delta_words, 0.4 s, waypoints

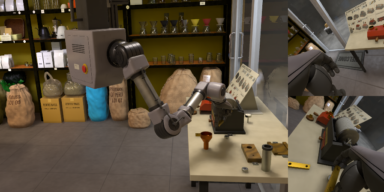R 371 554 1401, 0 100 0, 55 0 84, 71, tips 15 2 125, 24 87 125, 5 88 125, -12 42 57, -28 39 51. L -109 317 2003, 0 100 -1, -78 -1 -62, 40, tips 15 -19 124, 23 -74 125, 5 -75 126, -13 -75 122, -34 -75 109. Base. Camera 662, -1 27 96, 100 5 0

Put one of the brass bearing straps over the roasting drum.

R right 23 up 79 away 6 cw 27 close 15t500512501i500495500m500494499r500501499l500500500 L right 0 tipaway 0 close 1t500501500i500500500m500499500r500500500l500500500 B500500500
